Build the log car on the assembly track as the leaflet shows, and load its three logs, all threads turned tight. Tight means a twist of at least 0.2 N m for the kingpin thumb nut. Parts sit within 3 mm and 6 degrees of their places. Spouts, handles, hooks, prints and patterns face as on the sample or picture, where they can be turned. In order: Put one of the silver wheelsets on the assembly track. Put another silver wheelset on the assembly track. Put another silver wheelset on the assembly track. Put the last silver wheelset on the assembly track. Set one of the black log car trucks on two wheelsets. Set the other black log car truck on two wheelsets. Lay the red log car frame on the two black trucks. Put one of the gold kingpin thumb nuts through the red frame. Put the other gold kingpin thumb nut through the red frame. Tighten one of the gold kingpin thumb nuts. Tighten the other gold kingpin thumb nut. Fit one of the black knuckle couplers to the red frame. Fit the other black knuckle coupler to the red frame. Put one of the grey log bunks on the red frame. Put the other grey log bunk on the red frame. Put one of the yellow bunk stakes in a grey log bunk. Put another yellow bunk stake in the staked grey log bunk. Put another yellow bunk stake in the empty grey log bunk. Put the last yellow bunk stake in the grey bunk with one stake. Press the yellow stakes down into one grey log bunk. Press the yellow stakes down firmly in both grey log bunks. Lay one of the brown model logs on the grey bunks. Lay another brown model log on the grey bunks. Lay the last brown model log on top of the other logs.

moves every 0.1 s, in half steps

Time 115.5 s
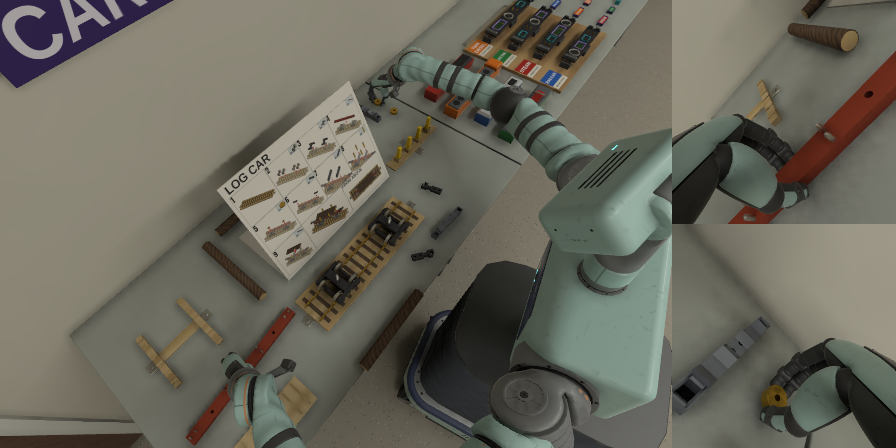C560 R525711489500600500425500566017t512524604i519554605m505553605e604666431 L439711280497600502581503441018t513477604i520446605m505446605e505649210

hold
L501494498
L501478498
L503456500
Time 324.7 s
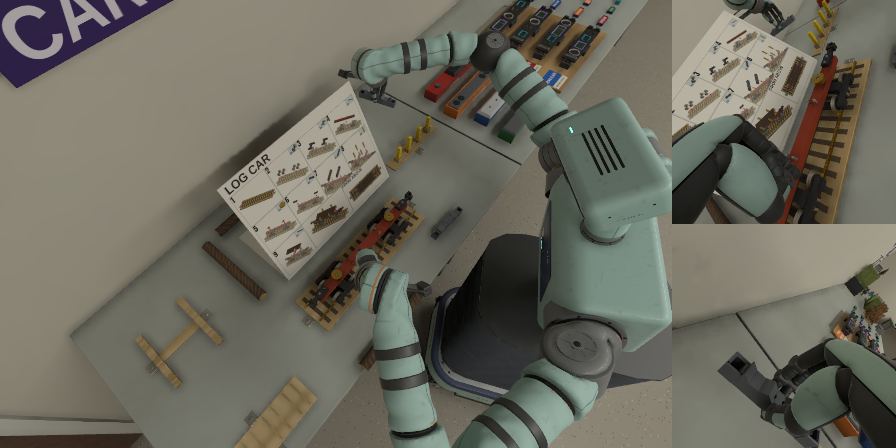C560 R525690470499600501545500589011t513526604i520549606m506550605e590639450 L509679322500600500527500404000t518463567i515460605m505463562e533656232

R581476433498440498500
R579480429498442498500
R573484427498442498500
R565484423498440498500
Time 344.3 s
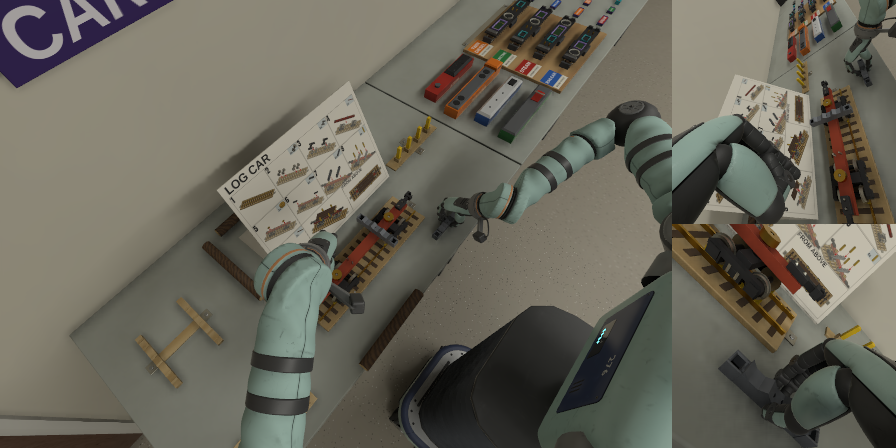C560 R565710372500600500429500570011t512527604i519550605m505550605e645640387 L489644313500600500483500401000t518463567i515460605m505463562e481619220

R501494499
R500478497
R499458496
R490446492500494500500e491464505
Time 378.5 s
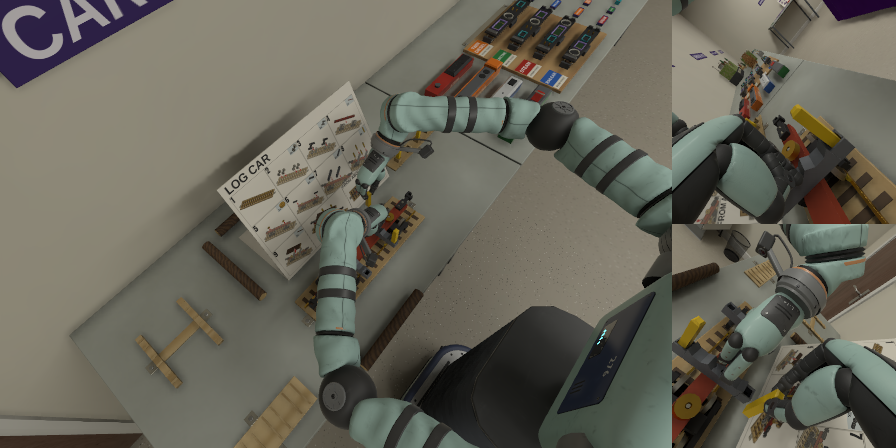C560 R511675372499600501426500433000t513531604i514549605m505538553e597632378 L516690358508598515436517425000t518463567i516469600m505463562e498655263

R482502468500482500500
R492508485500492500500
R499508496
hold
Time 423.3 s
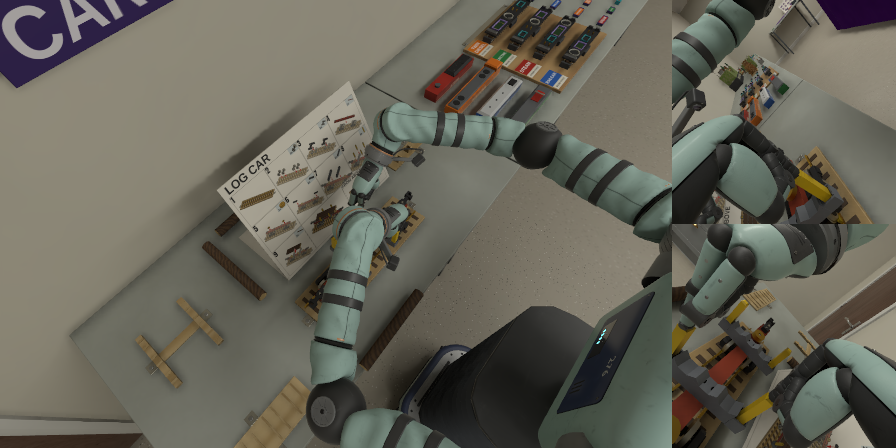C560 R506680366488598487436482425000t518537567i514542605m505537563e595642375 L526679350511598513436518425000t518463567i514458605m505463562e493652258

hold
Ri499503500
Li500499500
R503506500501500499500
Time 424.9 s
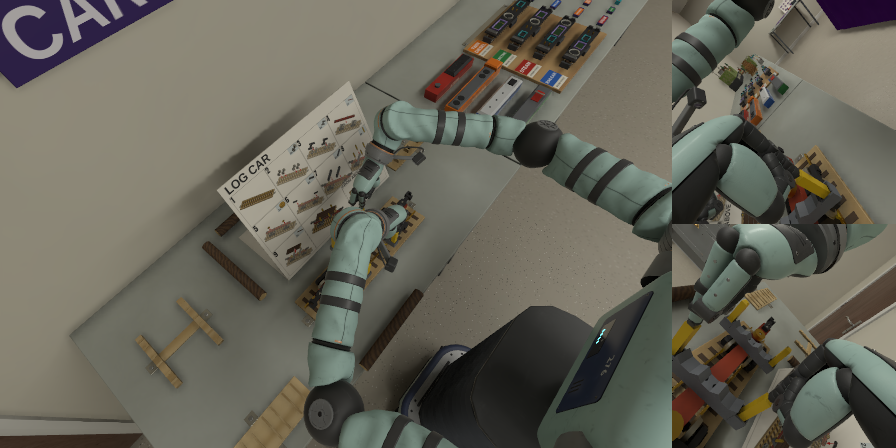C560 R507679367489599487436483425000t518537567i514542605m505537563e595641376 L525679350511598513436517425000t518463567i514458605m505463562e493651257

R501472499i499505501 L501472499i501504499
R503460497i500501500 L503462497i500502500
R504470496i500498499 L503472497i500499500
L503488497
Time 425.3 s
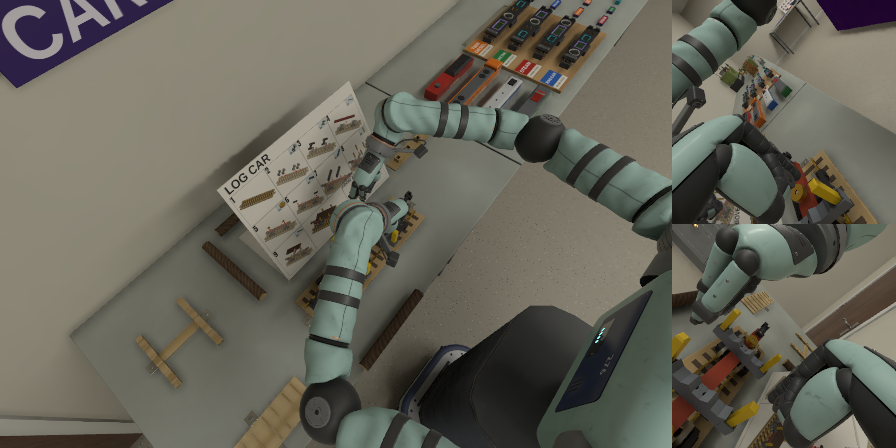C560 R507673367489599487436483425000t518537567i515539604m505537563e596638376 L525673350511599513436517425000t518463567i515462604m505463562e492648258

hold
hold
Ri500501501 Li500499501
hold
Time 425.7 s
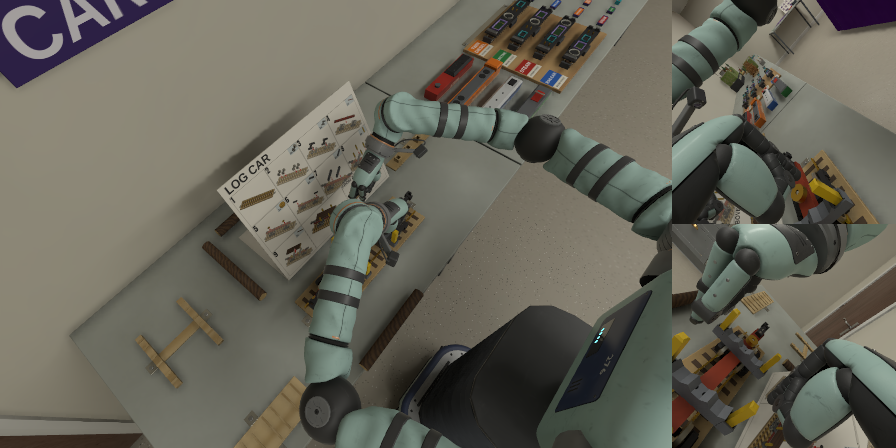C560 R507674367489599487436483425000t518537568i515539604m505537563e596638376 L525674350511598513436517425000t518463567i515461604m505463562e492648258

hold
Li499499501
hold
L500498497
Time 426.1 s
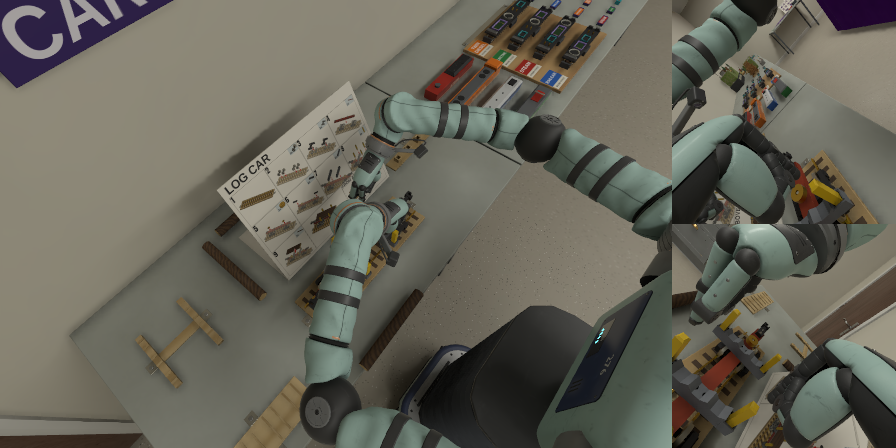C560 R507674367489599487436483425000t518537567i515540604m505537563e596638376 L525673350511598513436517425000t518463567i515461604m505463562e492648258

hold
hold
R488496481 L489498483
R475496463 L475496466
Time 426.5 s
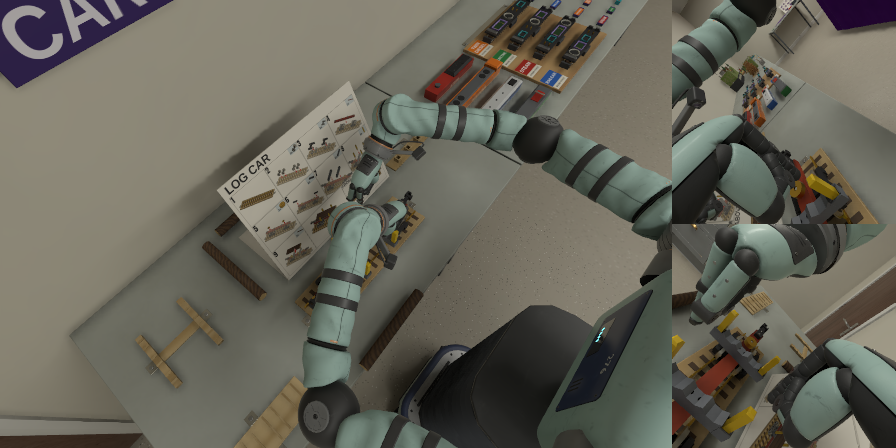C560 R505674365489599487436483425000t518537567i515540604m505537563e595638376 L523674347511599513436517425000t518463567i515461604m505463562e491648256

R461498449500500500500 L460496450
R452498438 L452498438
R451498437e452492460 L449500438499502501500
R456500443e455492460 L453502443
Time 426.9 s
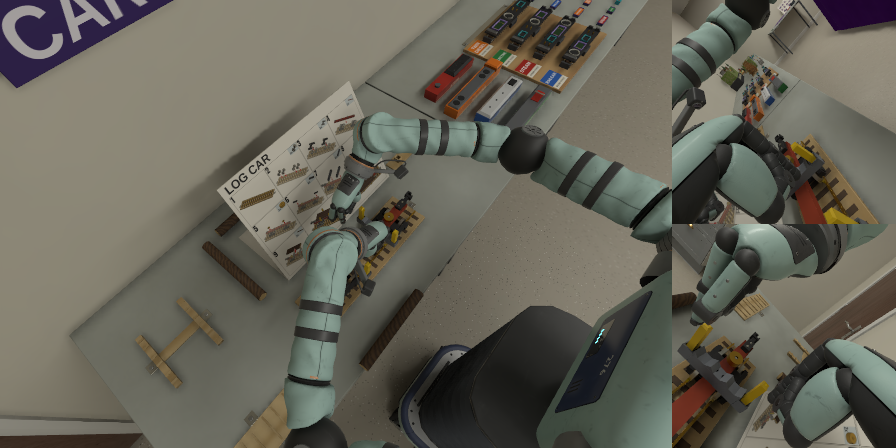C560 R494674352489599487436483425000t518537567i515540604m505537563e586637369 L512674335511599513435517426000t518463567i515461604m505463562e487648244

R469508458499502501500e465500467 L467510457
R482516471 L479518474
R492518485 L492516488
R499516496 L499514496
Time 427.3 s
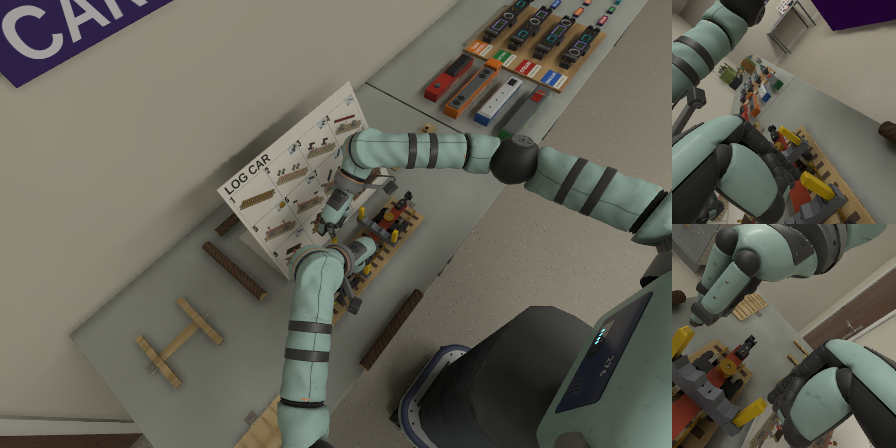C560 R490678347489598486435482426000t518537567i515540604m505537563e580638364 L508677330511599513435517426000t518463567i515461604m505463562e486650237

R501512499 L503512500
R503508497 L504510502
R502506496i500499500 L506508503
R499506496 L506508503
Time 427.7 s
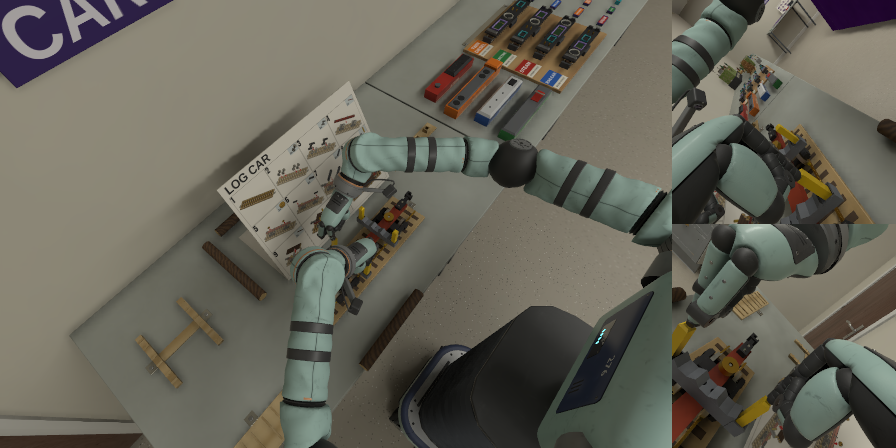C560 R489680346489598486435482426000t518537567i515538604m505537563e580639363 L509679330511599513435517426000t518463567i515462604m505463562e486651237

R497506494 L506508503
R496504496i499503501
R496504496 L503506503
R497504497 L504506504
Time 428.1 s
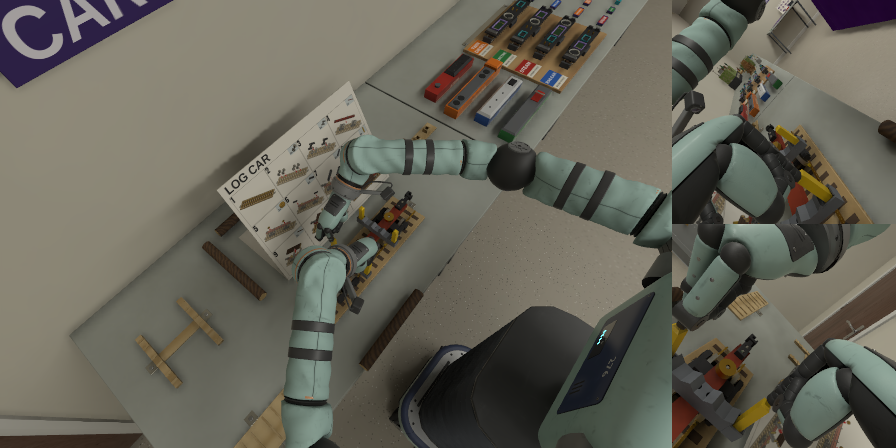C560 R488680345489598486435482426000t518537567i515539604m505537563e578639361 L509679331511599513435517426000t518463567i515463604m505463562e486652238

Ri499505502
Li500497501
Ri500501500
Ri500499500 Li499496501
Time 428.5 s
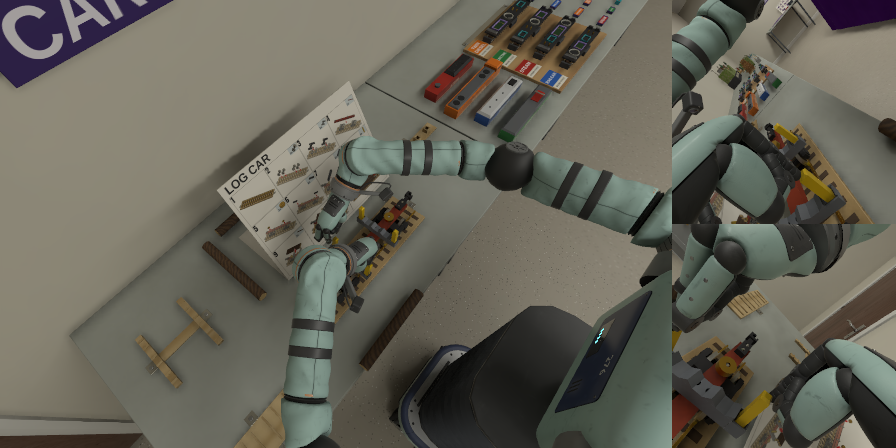C560 R488681345489598486435482426000t518537567i514541605m505537563e578640361 L509680331511599513435517426000t518463567i515461604m505463562e486652238

hold
Ri500499500
Li499496501
Li499495501
R506496500 L504498502
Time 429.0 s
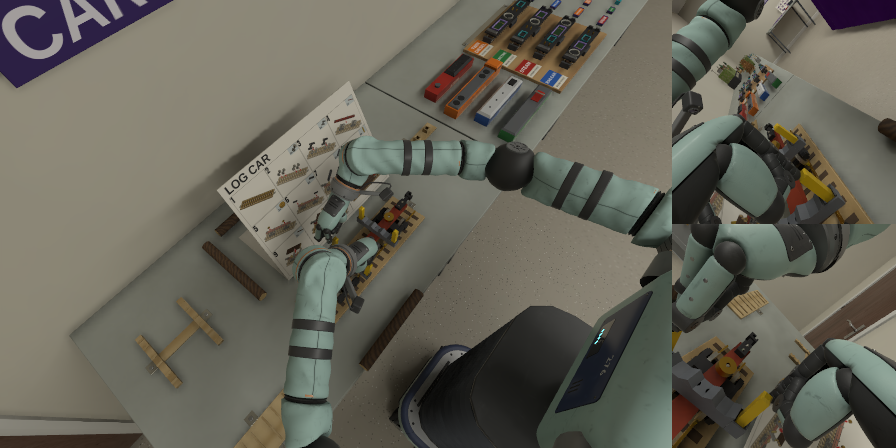C560 R488681345489598486435482426000t518537567i514540605m505537563e578640361 L509680331511599513435517426000t518463567i515461604m505463562e486652238

hold
L503498500i499495502
Li499494502
R504490499 L501494499
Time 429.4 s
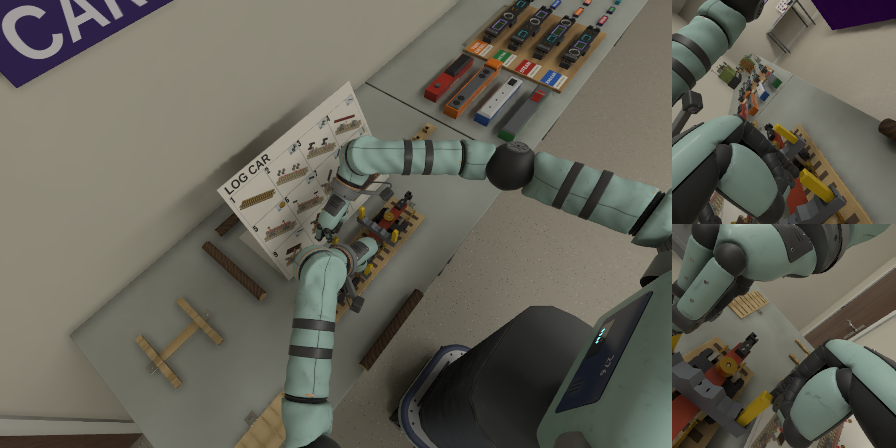C560 R488680345489598486435482426000t518537567i514540605m505537563e578640361 L509680331511599513435517426000t518463567i514457606m505463562e487652238

R501478499 L503488500
R506472500 L504484499i500502499
R511474501 L504484496i501504499
R516480499 L504486496
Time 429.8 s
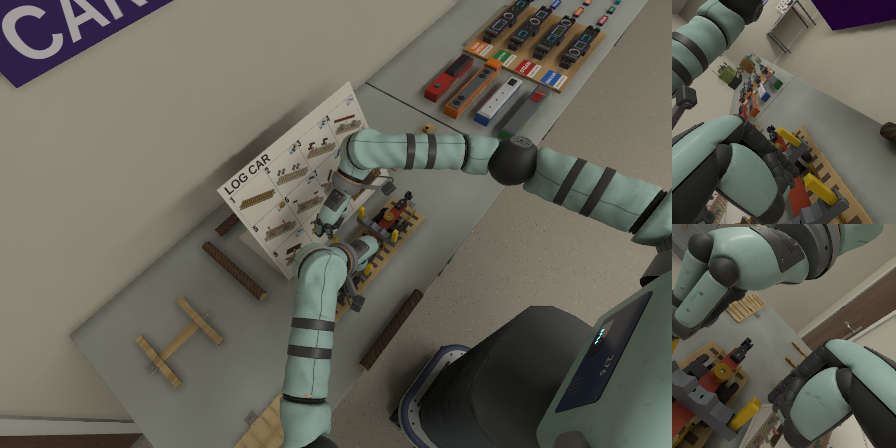C560 R489675345489598486435482426000t518537567i514540605m505537563e579638363 L509678331511599513435517426000t518463567i514458605m505463562e486651238

R518488499 L504490496i500502499
R517494501
L504496499
Li500502500
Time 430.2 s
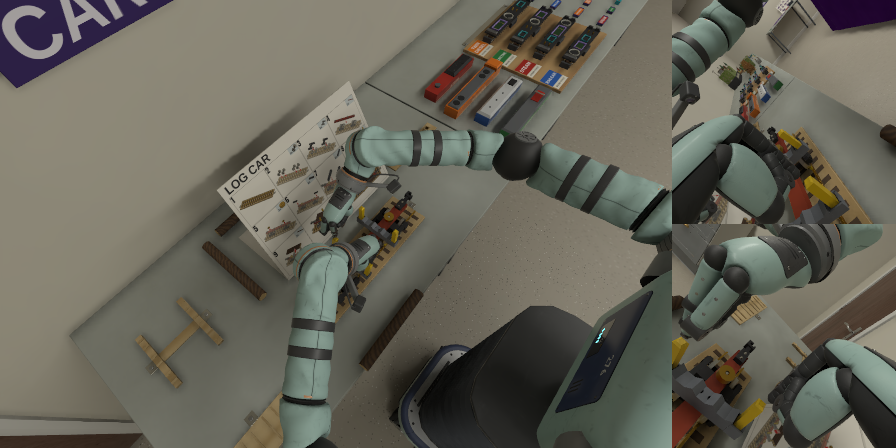C560 R491675346489598486435482426000t518537567i514540605m505537563e582638365 L510677330511599513435517426000t518463567i514460604m505463562e486650238

hold
hold
R504504499 L499498501i500499500
R504512499 L497500503
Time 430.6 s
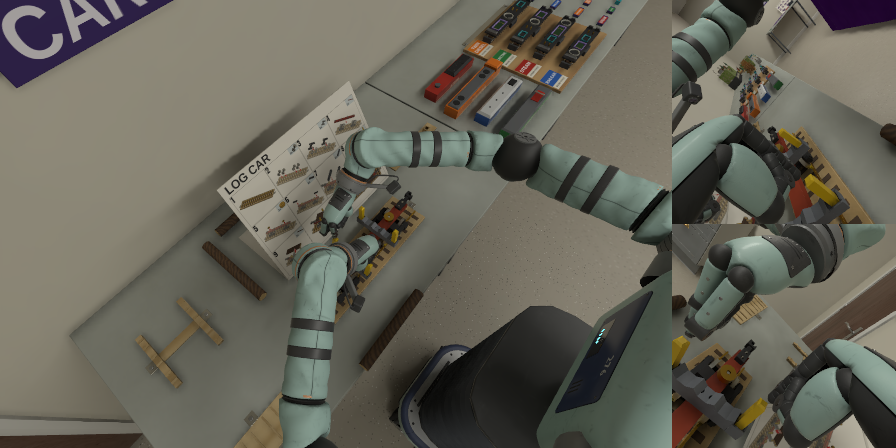C560 R491676346489598486435482426000t518537567i514540605m505537563e582638365 L509677331511599513435517426000t518463567i515461604m505463562e486650238

R504512499 L497502503
R503508500 L497504503
R500504500 L500504503
R499504501 L503502500
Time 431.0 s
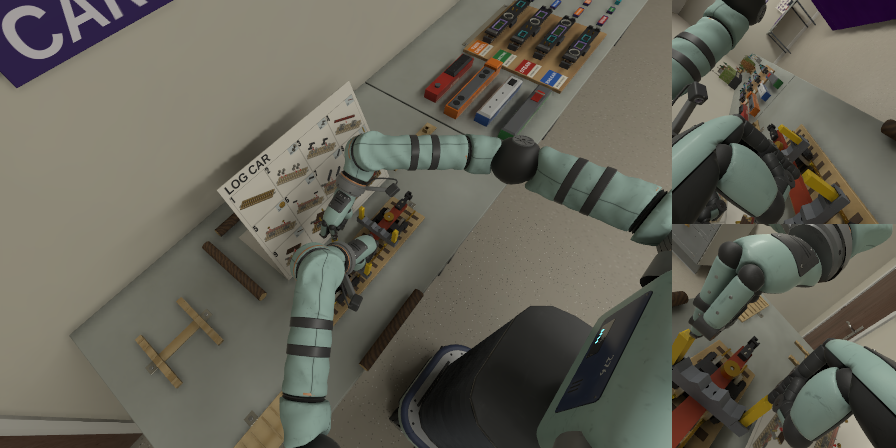C560 R491678346489598486435482426000t518537567i514540605m505537563e582640365 L508678331511599512435517426000t518463567i515460604m505463562e486651239

R499506501 L501502499
R499506501 L501502499
R499506501 L503504500i499497501
R501506499 L504508502
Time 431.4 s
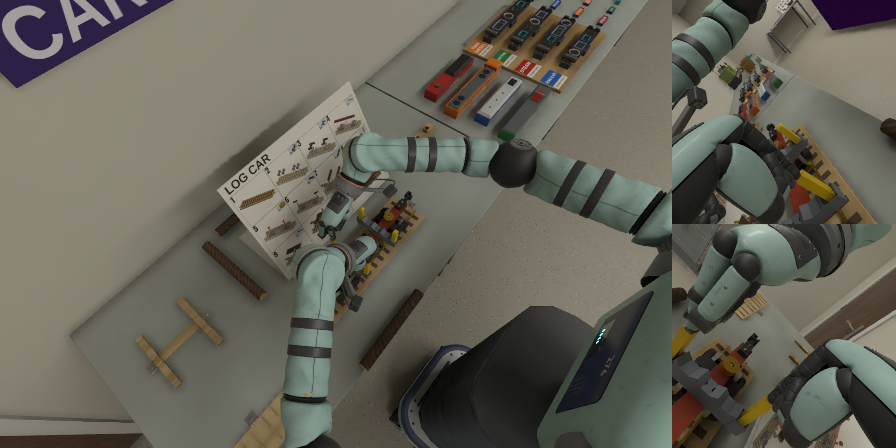C560 R490680346489598486435482426000t518537567i514540604m505537563e580640363 L508679331511599513435517426000t518463567i514460604m505463562e486651239

R501508499 L504510502
R500510500 L503510500
R500510500
L500510500
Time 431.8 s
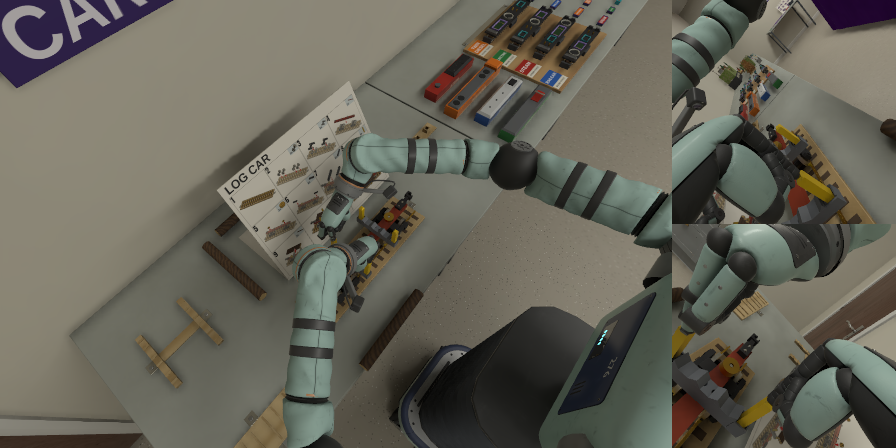C560 R490680346488598486435482426000t518537567i515539604m505537563e579640362 L509680331511599513435517426000t518463567i514460604m505463562e487652239

Ri500502501 Li500498501
hold
Ri499503501 Li500498501
R501510499 L501510501i500499500
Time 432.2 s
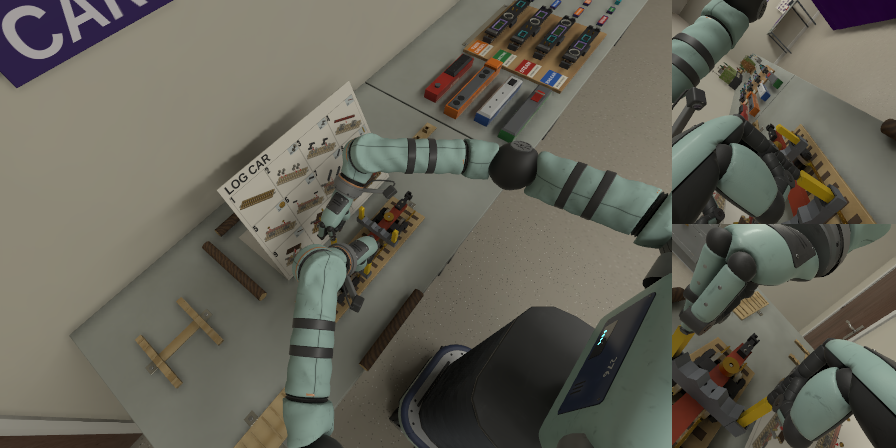C560 R490680346488598486435482426000t518537567i515539604m505537563e579640362 L509680332511599513435517426000t518463567i515461604m505463562e487652239

R500510497i499504501 Li500500499
R500508500 L499508499
R501506501 L497506494i499496501
R503506503 L496506493i499495502
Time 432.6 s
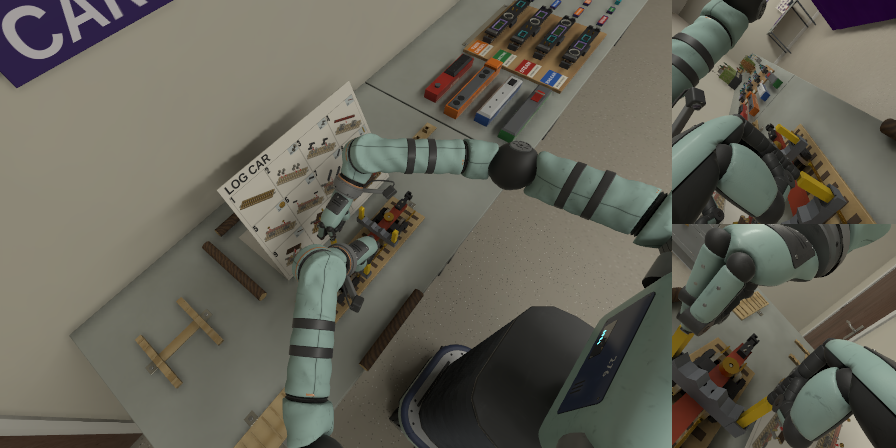C560 R490680346489598486435482426000t518537568i515538604m505537563e579640362 L509680331511599513435517426000t518463567i515460603m505463562e487652239

R504504504 L496504493i499497502
R505504506i499505502 L496504493i500503499
R505504506 Li501505498
Ri499505501 L499506499i501506498
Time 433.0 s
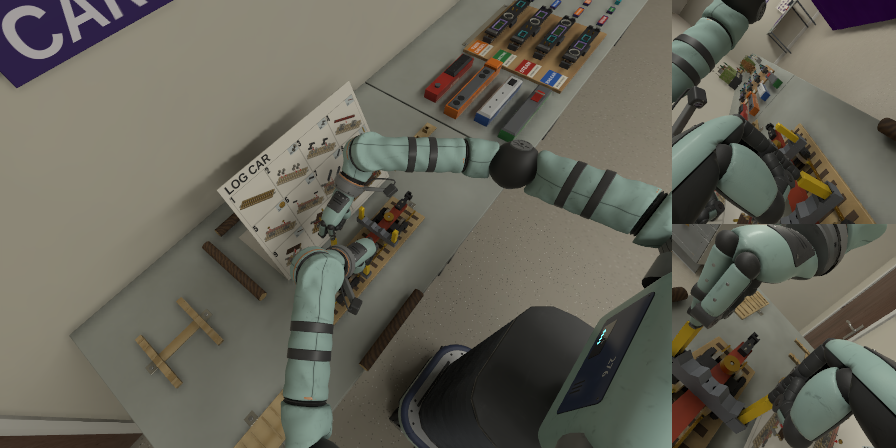C560 R490680347489598486435482426000t518537567i514542605m505537563e580640363 L508680330511599513435517426000t518463567i515461604m505463562e486652238

Li500501499
Li501505498
Li501503498
Ri500501501 Li500503499
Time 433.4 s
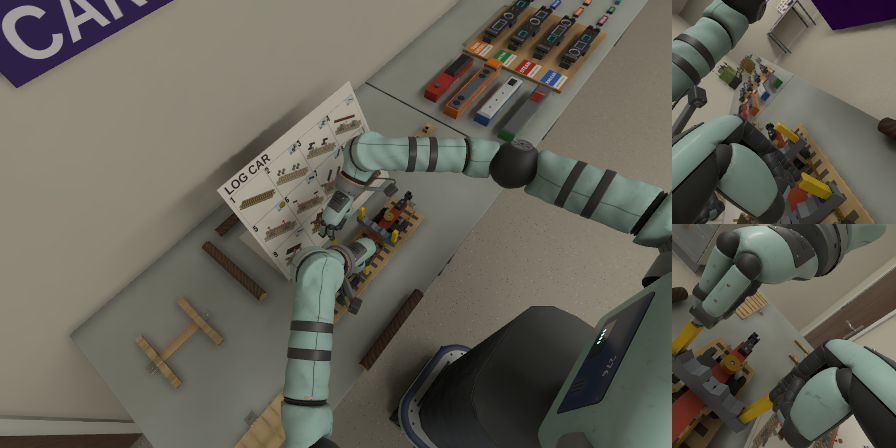C560 R490680347488598486435482426000t518537567i514543605m505537563e580640363 L508680330511599513435517426000t518463567i515463602m505463562e486652238

Li500503499
R501506499 L503504500i500503499
R500506497i500501500 Li501505498
R500504497i500499500 L503504500i501505497
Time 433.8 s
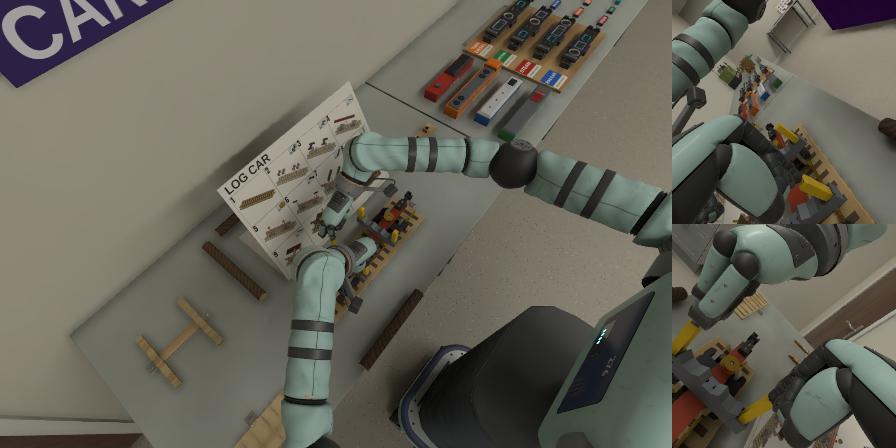C560 R490680347488598486435482426000t518537567i514542605m505537563e580640363 L508680331511599513435517426000t518463567i516466602m505463562e486652238

R501502499 L503502500i501505498
R501498499i500498500 L501498499
R501492499i500499500 L500490497
R503484497i500501500 L500482497i501503498
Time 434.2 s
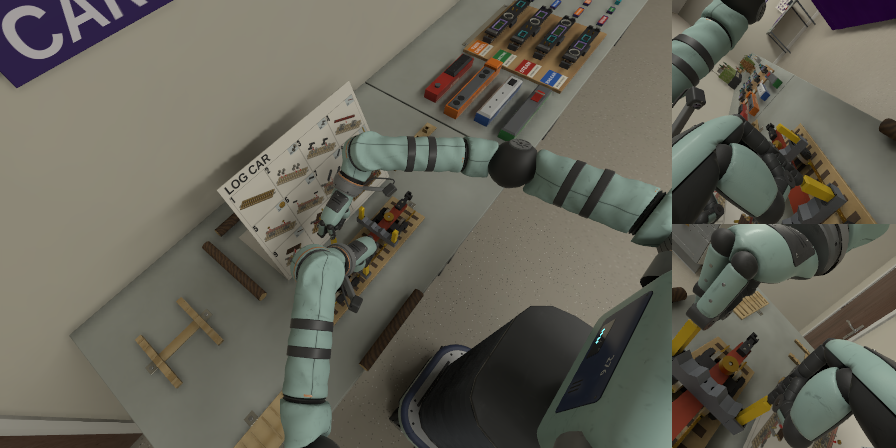C560 R490679347489598486435482426000t518537567i515540604m505537563e580640363 L508679331511599512435517426000t518463567i516468601m505463562e486651238

R503470497 L503470497i500501500
R504462499i500501500 L504464499i499495503
R507474499i500499500 L506476500i499493503
Ri500499500 L503490500i499497501
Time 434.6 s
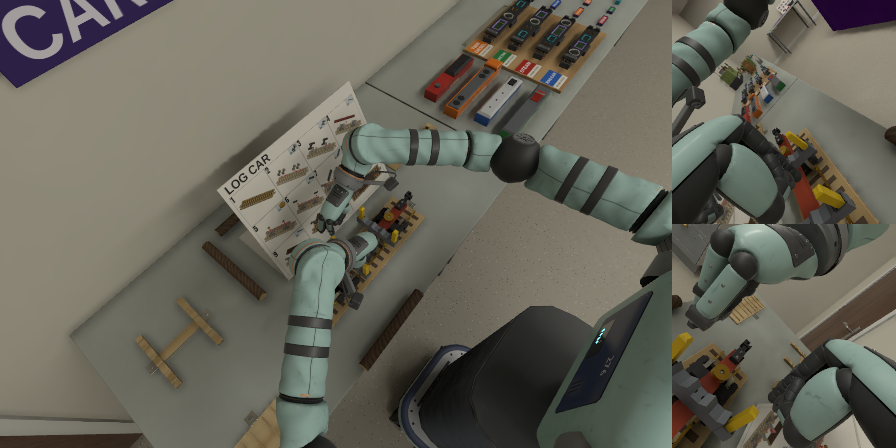C560 R490673346489598486435482426000t518537567i514541605m505537563e580637364 L509674331511599513435517426000t518463567i515463603m505463562e485648238

hold
R501498499 Li500499501
Li499496501
Lt500498504i498489503
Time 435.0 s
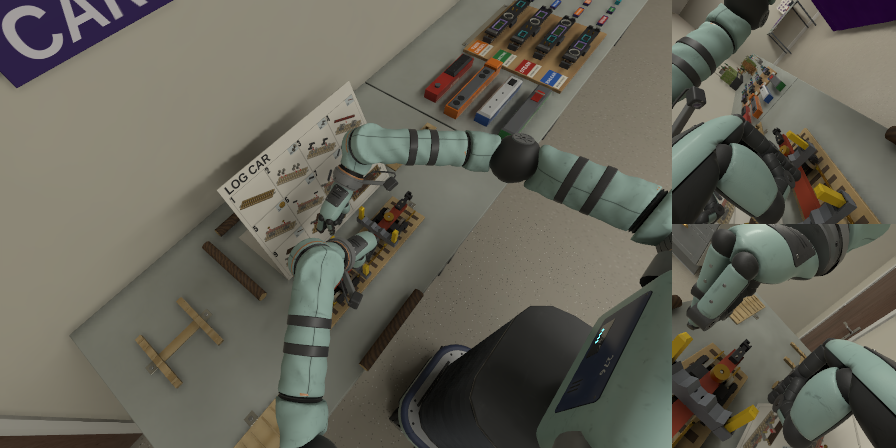C560 R490674347489598486435482426000t518537567i514540605m505537563e580637364 L508674331511599513435517426000t518463568i515461604m505463562e485648238

L504498499t499507524i498477504
Lt496527536i498462502
Lt496543530i500464499
Lt496541514i500471496
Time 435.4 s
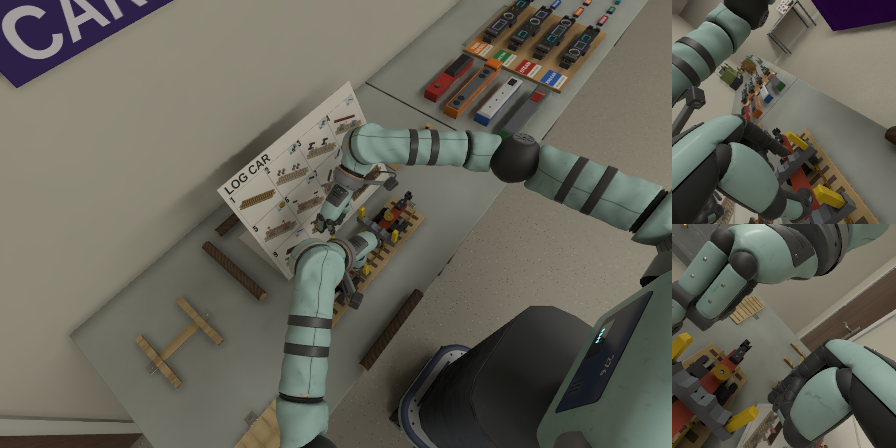C560 R490674347489598486435482426000t518537567i514540605m505537563e580637364 L508674331511599513435517426026t514484602i513427608m505463562e485648238

Lt499524502
Lt500511499
Lt500505499
hold
Ri500501500
Rt500500506i499508502
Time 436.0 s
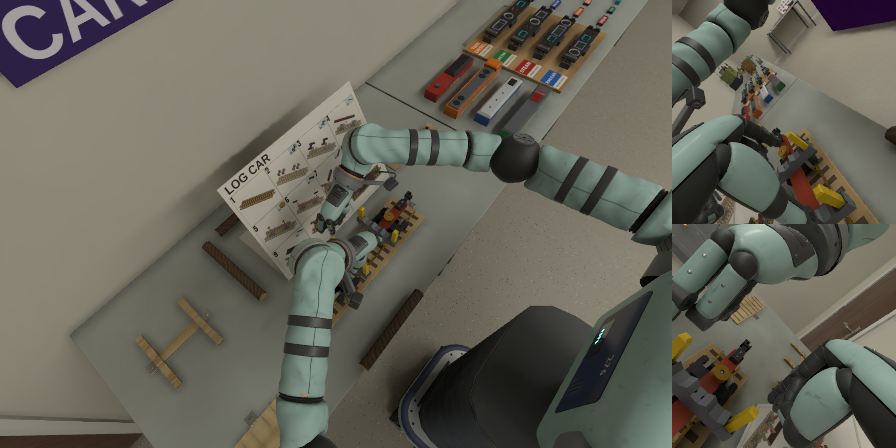C560 R490674347489598486435482426000t518537568i515540604m505537563e580637364 L508674331511599513435517426060t513510603i513412604m505463562e485648238

Rt498493525i498520504
Rt496473536i497538502
Rt496457529i499538499
Rt497461514i500532496
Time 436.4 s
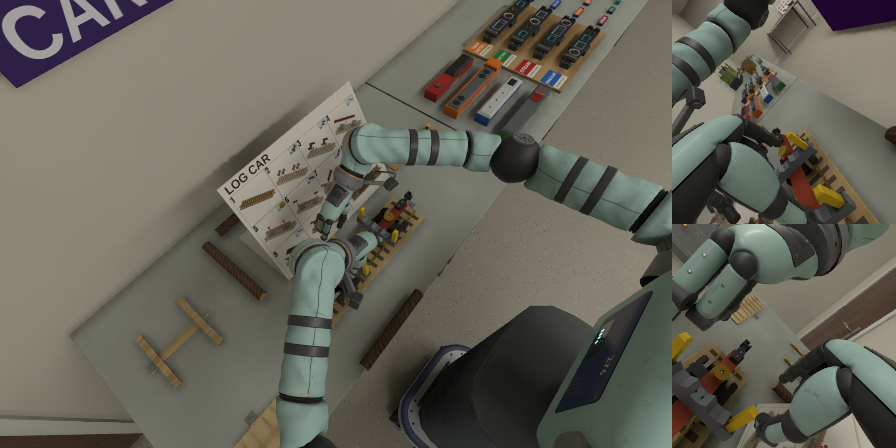C560 R490674347489598486435482426025t514516603i512570608m505537563e580637364 L508674331511599513435517426060t513510603i513411604m505463562e485648238

Rt499475501
Rt499489498
hold
hold
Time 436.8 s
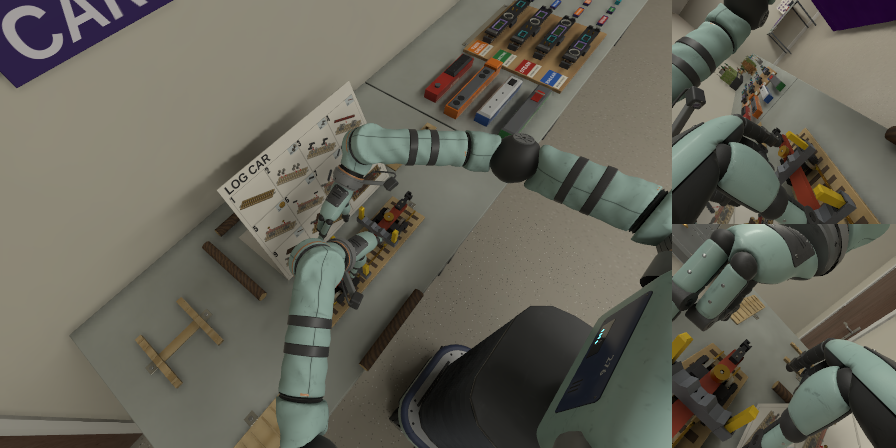C560 R490674347489598486435482426059t513490604i513588604m505537563e580637364 L508674331511599513435517426060t513510603i513411604m505463562e485648238

R501504499506500495500t500503501i500497501 L503504497496500504500t500498501i500502501
R501512499510498491500t500509501i500491501 L502510496491498508500t500492501i500508501
R502518496516498488500t500511501i500488501 L500518494485498513500t500488501i500511501
R502522496519500485500t500512500i500490500 L502522493484500515500t500489501i500512501
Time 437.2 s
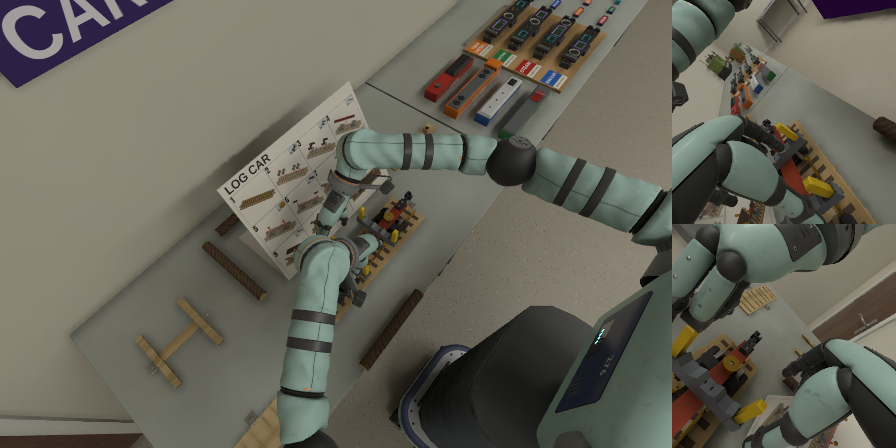C560 R490677346497600495435494424045t513500605i513576607m505537563e577636361 L508677330503600504435506424048t513503604i513421605m505463562e485646240

R501522499515500489500t500510500 L502522496488500511500t500491500i500512500
R503522497t500511500i500494499 L504522499494500505500t500495499i500512500
R504516499t500512500i500490500 L504516499t500497498i500510500
R504510499t500511500i500489500 L503510500t500493499i500511500
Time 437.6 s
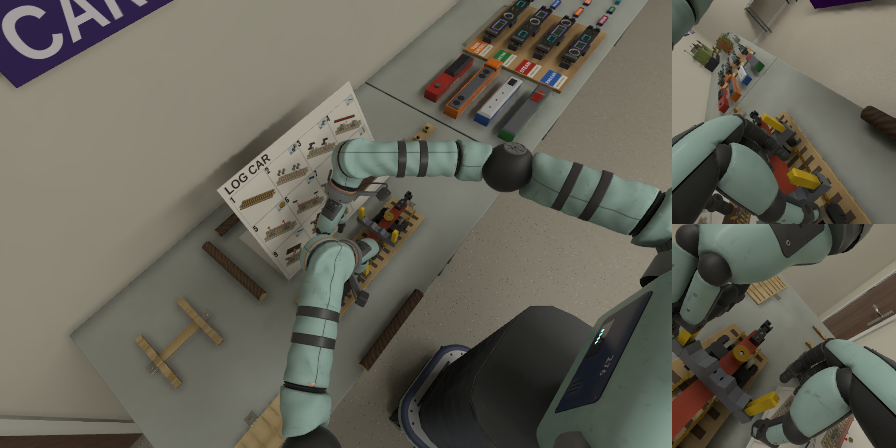C560 R489682347500600500435500424027t513513605i513567606m505537563e575636358 L508682329500600500435500424033t513494605i513435606m505463562e485646241

Rt500509500i500489500 L503504500t500490500i500511500
R504498499t500508500i500494500 Lt500489500i500506500
Rt500503500i500493500 Lt500489500i500505500
Rt500504500 Lt500496500
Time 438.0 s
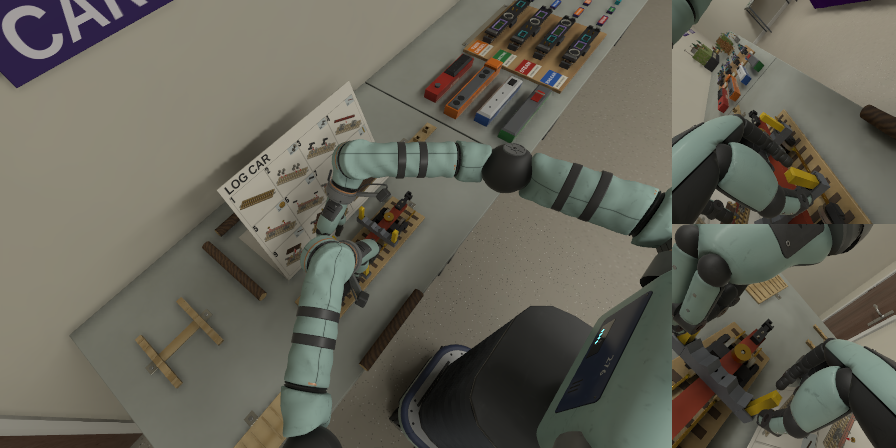C560 R489683347500600500435500424014t513520605i513558606m505537563e575637358 L508683329500600500435500424016t513482605i513443606m505463562e486647241

Rt500503499i500494499 Lt500498499i501507498m500500499
Rt500503500 Lt500499500i500504500m500500501
R506496497t500505500i500494500 Lt500496500i500505500m500500501
Ri500496500 L504496502
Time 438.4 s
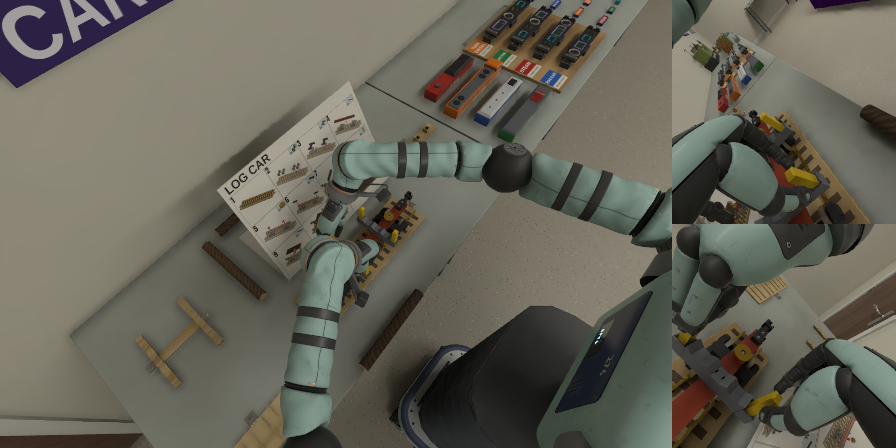C560 R490683346500600500435500424007t513525605i513552605m505537563e575637358 L508682329500600500435500424011t513480604i513449605m505463563e486647241

R507496499t500505500i501496500 Lt499495500i500505500
Rt500505500i501495500 Lt500495500i501505500
Rt500505500 L504498502i501505500
Rt500501500i500495500 Lt500496500i501506500
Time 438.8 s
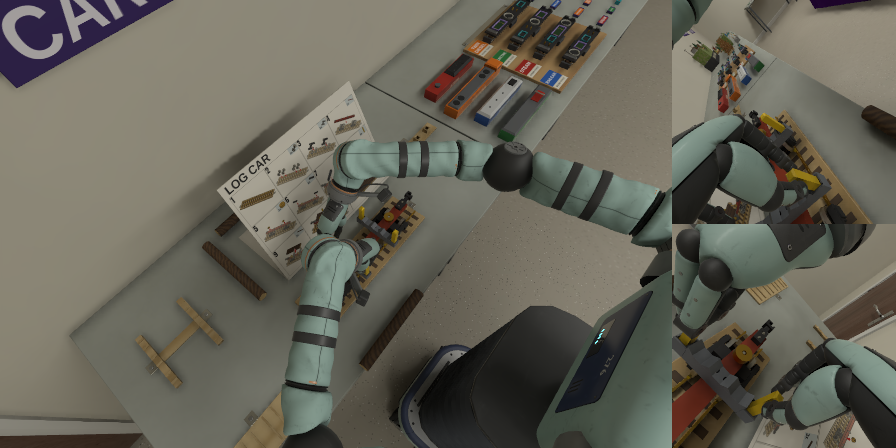C560 R490683346500600500435500424002t513528605i514548606m505537563e576637358 L508682330500600500435500424004t513475604i514454606m505463563e486647242

Rt500504498i500496498 L506496500t500499500
Rt500509497i501492497m500500498 Lt500495499i500505498m500500499
Rt501514495i502489495m500500497 L504498502t501490497i501509496m500500497
Lt501487496i502511495
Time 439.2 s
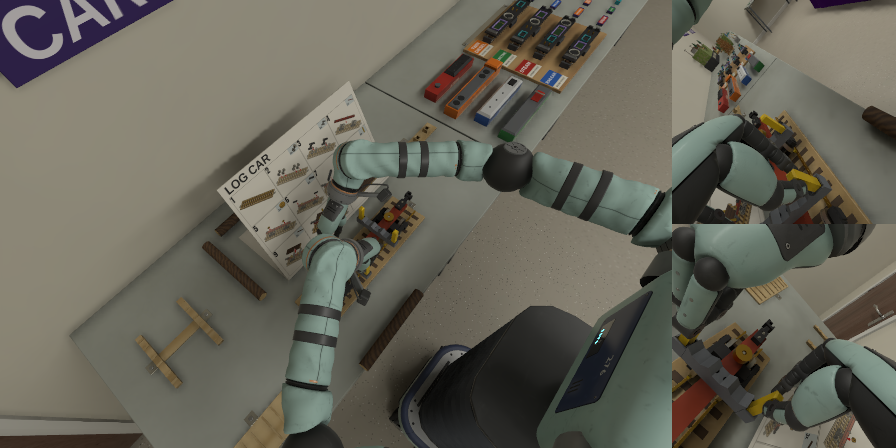C560 R490683346500600500435500424000t513529604i513547605m505537561e575637358 L509682330500600500435500424002t513474605i514456605m505463562e486647242

R503496497i502488496m500500497 L504496502m500500497
L504496502t501487496i502512495m500500497
R502496496i502488495m500500497 L506496503
Lm500500497
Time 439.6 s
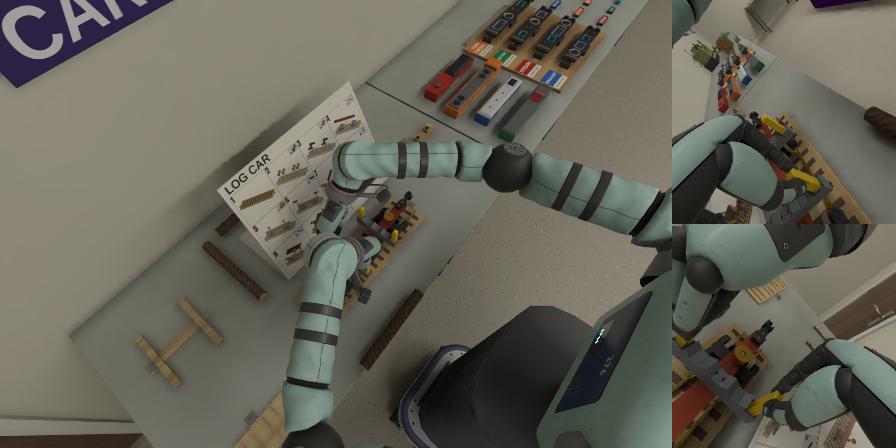C560 R489683346500600500435500424000t513529604i514547605m505537557e575637358 L509682331500600500435500424001t513473604i514456605m505463558e486647243

L506498500
Rm500500498
Lm500500498
hold
Ri502489496m500500498
R504500499 L503500500m500500498
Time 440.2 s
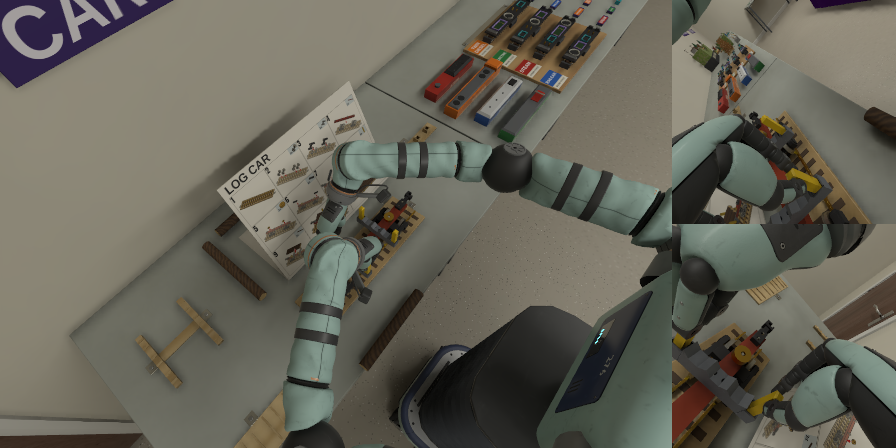C560 R489683346500600500435500424000t513530604i514547605m505537555e575637358 L509683331500600500435500424001t513473604i514456605m505463555e486647243

R504502499
R506498500
R504496502t501509497i501491497m500500499 L501496499t501491498i502509497m500499499
R503496500t500503499i500497499 Lt500497499i500503499m500499500
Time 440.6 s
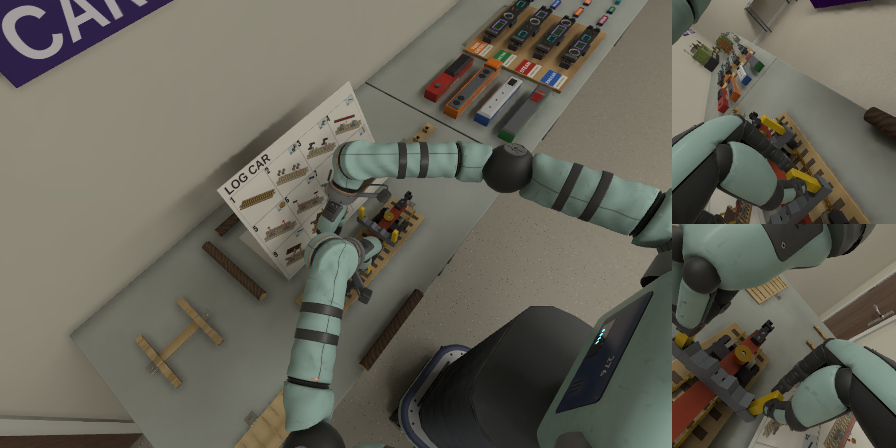C560 R490683346500600500435500424000t513530604i513548605m505537553e575637358 L509683331500600500435500424002t513473604i514455605m505462553e486647243

Rt500499500i500501500m500500501 L503496500t500501500i500499500m500500501
Rt500499500i500501500m500500501 Lt500502500
Rt500498500i500502500 Lt500502500i500498500
R504496499t500498500i500502500 Lt500502500i500498500
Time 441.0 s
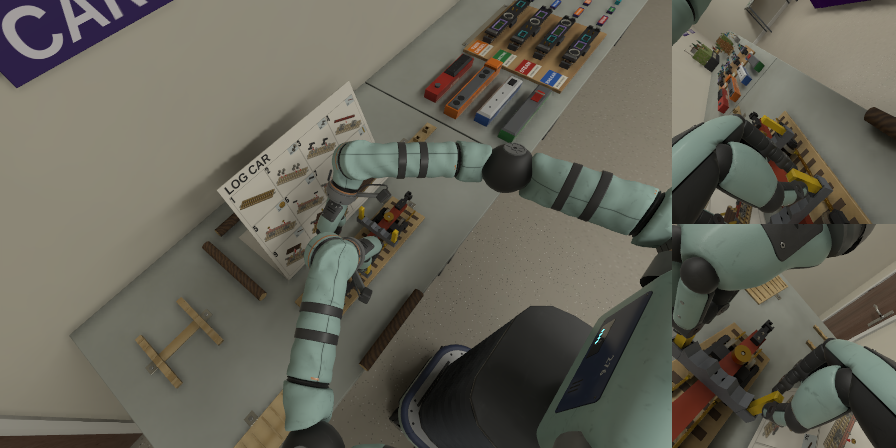C560 R489683346500600500435500424004t512527604i513549605m506537554e575637358 L509683331500600500435500424005t513476604i514454605m505463554e486647243

Rt500494500i499507500m500500501 Lt500505500i499493500m500501501
Rt500491500i499511500m500500502 L501496499t500509500i499486500m500502503
Rm500498504 Lt500507500m500501504
Rm500498504 Lt500502500m500501504
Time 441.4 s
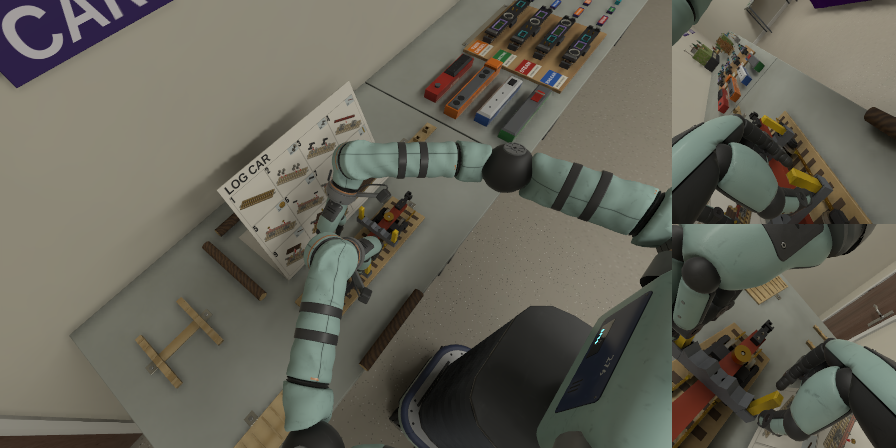C560 R489683346500600500435500424015t512520604i513559605m506537556e575637358 L509682331500600500435500424017t513483604i513443605m505464557e486647243

Rm500499504 Lm500499505
Rm500501504
R504494499 L503494500m500500502
R504484499m500500502e496484498 L503484500m500500502
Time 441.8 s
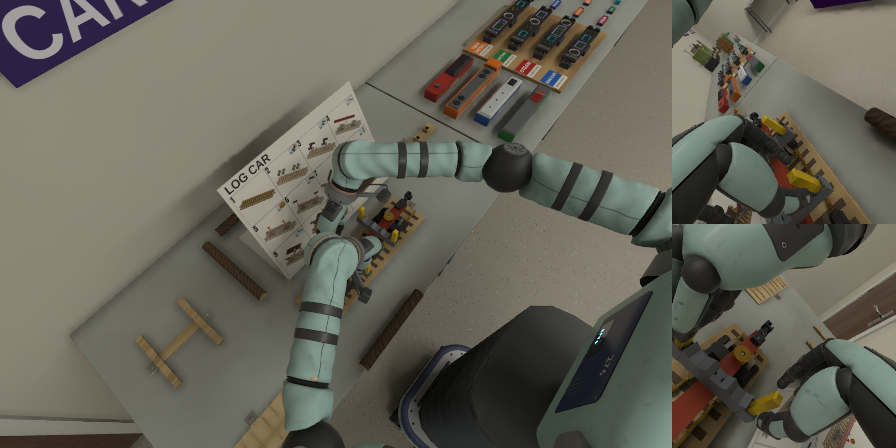C560 R489682346500600500435500424018t512518604i512561605m506536561e575637358 L509682331500600500435500424018t513482604i513439605m505464561e486647243

R504470499m500500501e496478498 L503470500
R504456499e496478498 L504456499
R504450499 L503452497
R504466499 L501468499
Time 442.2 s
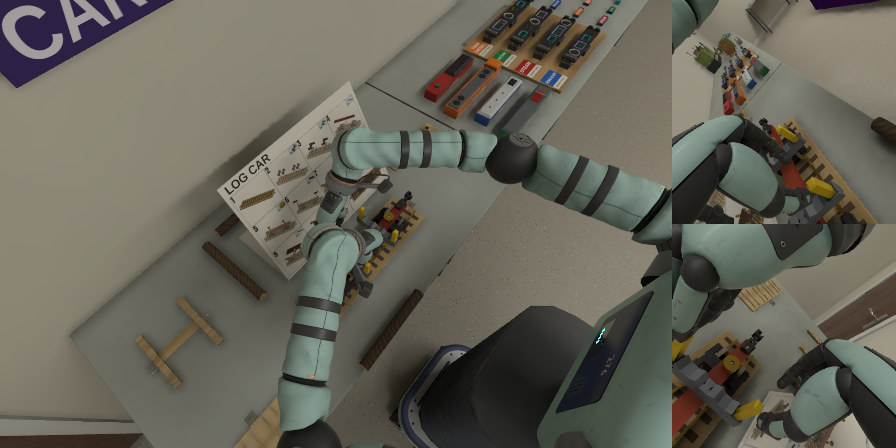C560 R489674346500600500435500424018t512518604i512561605m506536562e575631359 L509673331500600501435500424018t513482604i513439605m505464563e485642243

R504486499 L503486500
hold
hold
hold
hold
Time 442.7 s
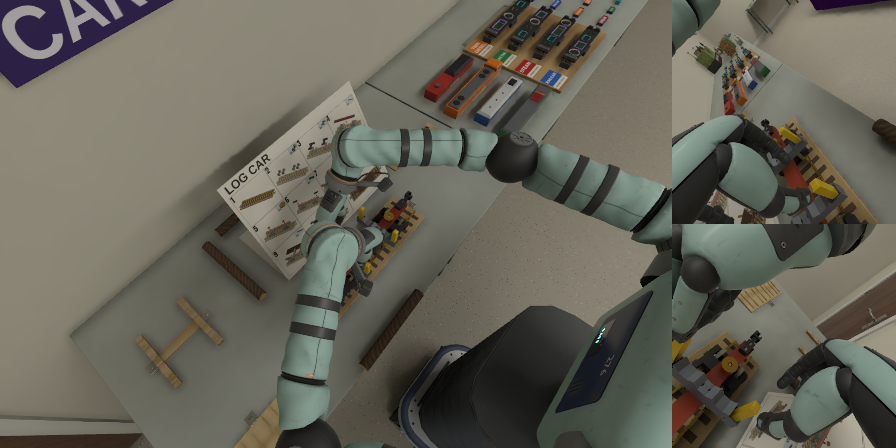C560 R489673346500600500435500424018t512518604i512561605m506536562e575631359 L509673331500600500435500424018t513482604i513439605m505464563e485641244

Lt500503501i500496501m500500504
Lt500512501i501489501m499495519
Lt500521500i503481500m498476536
Lt500524498i505477498m499456537
